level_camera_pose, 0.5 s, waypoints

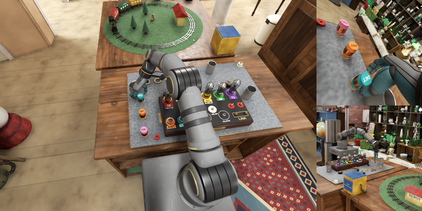R -94 650 501, 0 100 0, -78 0 -63, 46, tips 13 10 104, 18 69 106, 3 68 105. Base. Head -9 56. Camera 725, 0 83 56, 100 0 0
R476663375500600500422500437046t500500500i500500500m500500500 B500500500 E500500

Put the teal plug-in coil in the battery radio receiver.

R476667375500600501422500437028t500508500i500489500m500490500
